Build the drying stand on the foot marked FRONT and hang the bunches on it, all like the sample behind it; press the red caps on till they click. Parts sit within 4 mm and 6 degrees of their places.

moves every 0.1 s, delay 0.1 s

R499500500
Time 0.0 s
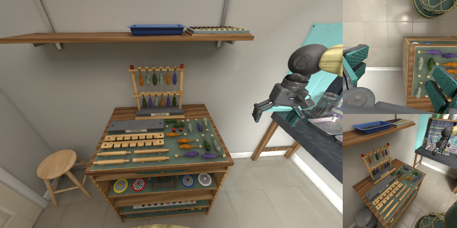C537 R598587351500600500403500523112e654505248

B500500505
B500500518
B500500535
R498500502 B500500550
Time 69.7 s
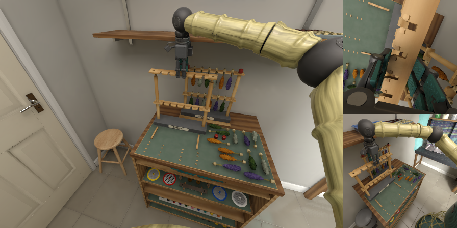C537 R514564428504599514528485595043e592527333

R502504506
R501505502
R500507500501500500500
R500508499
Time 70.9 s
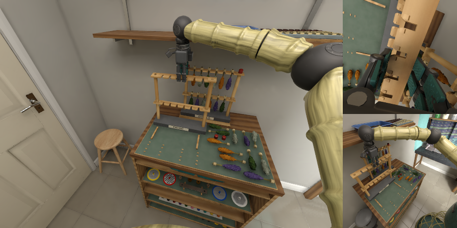C537 R515571430506599515528484595043e592529334

R500500500500500500500
hold
hold
R499500500
hold
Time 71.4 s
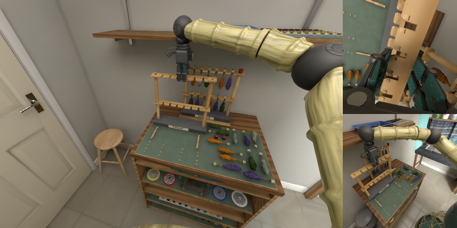C537 R515571430506599515528484595043e593529334

R499500500500500500514
R500500500
hold
hold
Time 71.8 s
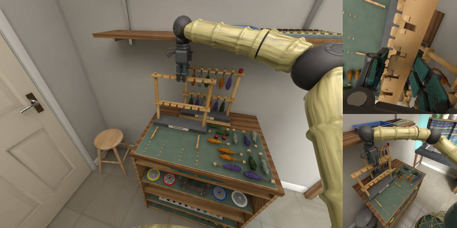C537 R515571430506599515528484595057e592529334

R499498499
R499492498500500501500
R499485496501500500475
R501479491504499497500
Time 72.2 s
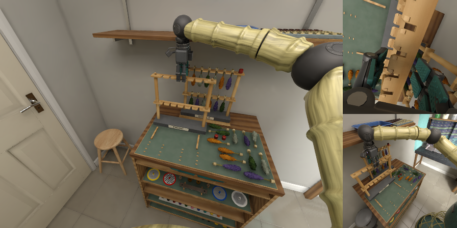C537 R515569430505599515528484595057e593529333

R504478485506497493500
R511485477508493490500
R518495470508490489500
R526505467506487490500
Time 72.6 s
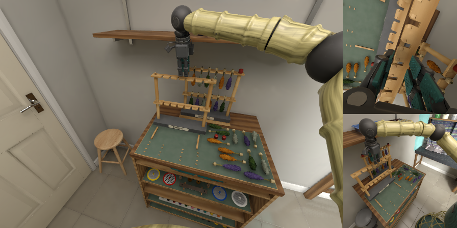C537 R518561422515596526519472594032e600520326

R531513466504485491500
R533519466502484493500
R534523468500484494500
R535526470498484495500e545516478
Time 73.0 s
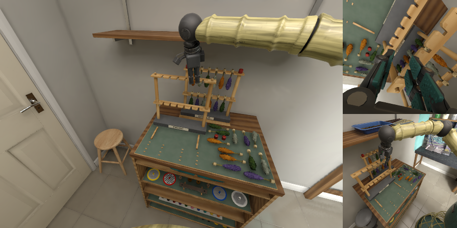C537 R529566409519592535497465594032e614519317

R535528472497484496500e544519478
R535529475497485496500e541520477
R535530476496485497500
R535532477495484497500
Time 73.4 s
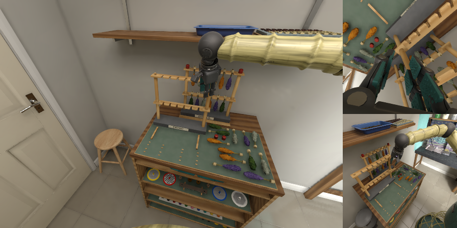C537 R544578396517591537472468591032e633526307

R536532479495484498500
R536533480495484498500
R535533482494485498500
R535534483493485498500e529528476
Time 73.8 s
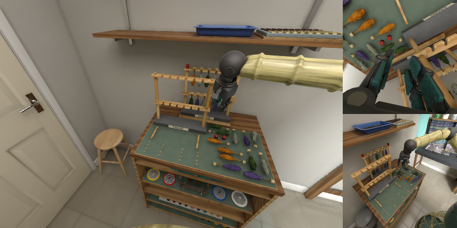C537 R562594385511593534447476581032e653539292

R536535485493484499500
R537536487493484499500
R537536488493485499500
R535535490493485499500
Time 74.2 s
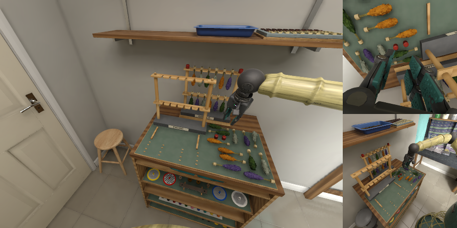C537 R576608380506596527431484570032e661548283

R536536492492484499500
R537537494492484499500
R537536496492485499500e509521489
R536537498491485499500
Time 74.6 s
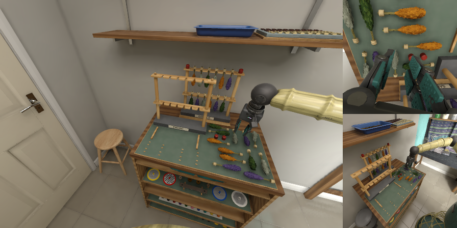C537 R592624376501598517416492553032e668557274

R534535500491485499500
R531530501492487499500
R524524501494490499500
R516516502496493499500
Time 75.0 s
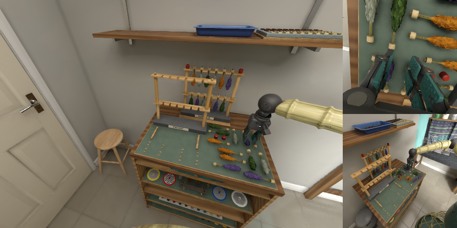C537 R607639375499600504406498534032e670564272

R508509501498496499500
R503503500
R500500500
hold
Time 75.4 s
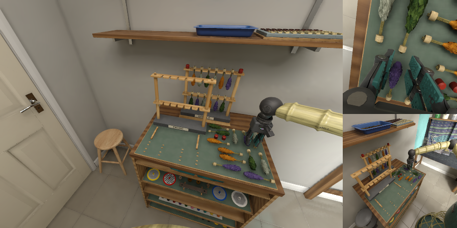C537 R612644375500600500404500528032e670565273

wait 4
R499499500
hold
hold
R499509500500499500500
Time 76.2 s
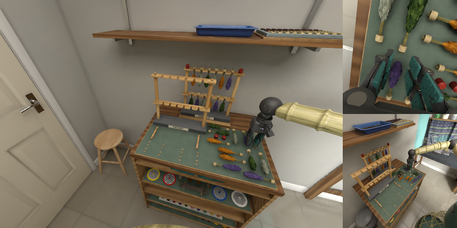C537 R612644376500600500404500528032e670565273

R499519501
R500524501
R500523500e500512503
R499519499
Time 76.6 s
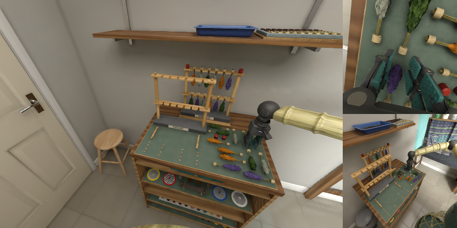C537 R612651376500600500404500527032e670567274

R499513500
R499507500
R499503500
hold
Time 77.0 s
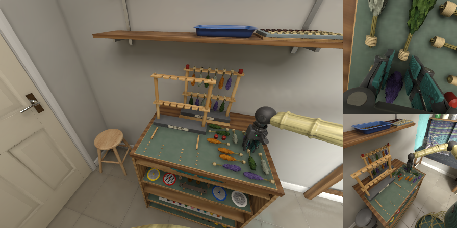C537 R611657376500600500404500527032e670571275

hold
R500499500500500500482
hold
hold
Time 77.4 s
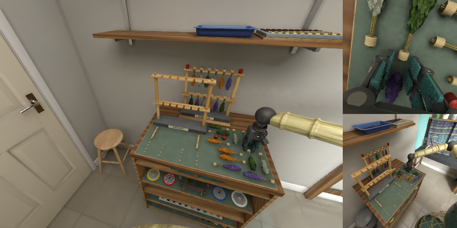C537 R611658376500600500404500527027e670571275

R499500500
R499498500
R499490500500500500492
R498481500500500499500
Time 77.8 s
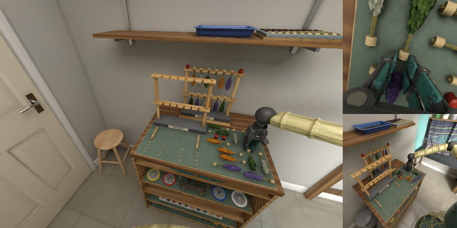C537 R611657376500600500404500527021e670571275

R494471501502502495500
R488466502504504492500
R475465506508504490500
R463468509511504489500e487482520
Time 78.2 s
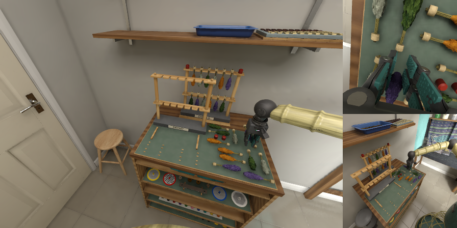C537 R608644377508600505405506531021e669565275

R454473512513503490500e483483526
R452477513514501491500e481484528
R451479514515501492500e479484530
R451481514515501494500e476487532
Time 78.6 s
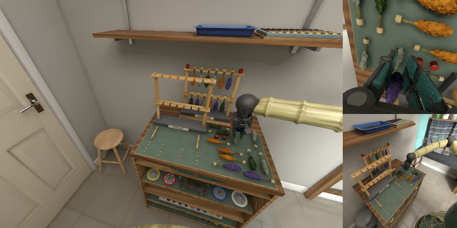C537 R586631383525593526408514537021e660555289

R450484515515500494500
R450486515516499494500
R450486516516499495500e467489535
R449486516516498495500e464492536
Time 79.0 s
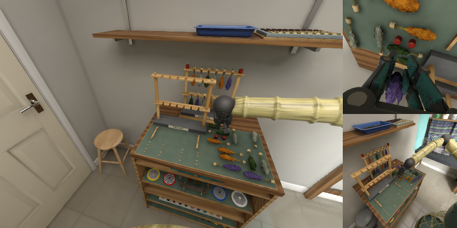C537 R565625390532582547409513540021e647550305

R449487517516498495500e462493536
R450488518516498495500e460494535
R450489518516498496500e457495534
R450489518516498496500e456495532
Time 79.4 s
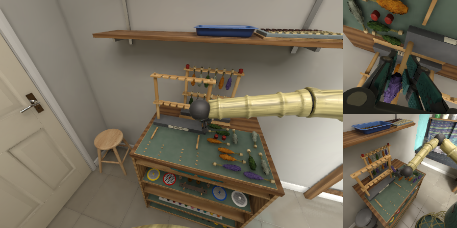C537 R546620397536568563409511540021e634547316

R449490519516497495500e451497532
R448491520516496495500e452498529
R449491521517495495500e450501527
R459493517515496497500
